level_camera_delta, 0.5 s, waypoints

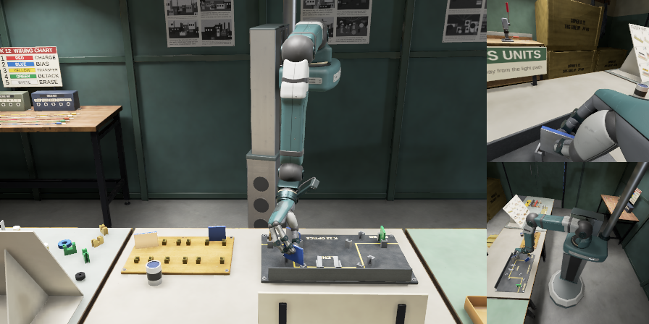R 120 657 1063, 34 79 -51, -79 -5 -61, 2, tips 15 36 124, 21 52 126, 4 53 125. Base. Camera 728, -1 35 94, 100 2 0

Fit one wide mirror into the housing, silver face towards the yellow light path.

R502514499500500500498t501508497i499494498m500496498 B500500500
